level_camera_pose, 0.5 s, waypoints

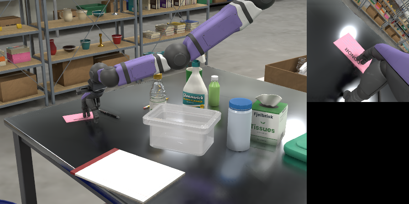R -260 686 1706, 7 100 -3, -51 6 86, 80, tips 15 0 122, 24 95 122, 6 95 123, -9 32 78, -18 32 70. Base. Camera 705, 0 34 94, 100 1 0
R435672677507600497449506586080t500500500i500500500m500500500r500500500l500500500 B500500500

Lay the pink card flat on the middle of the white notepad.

R442670672508600497449507586079m500498500r500500499l500500501
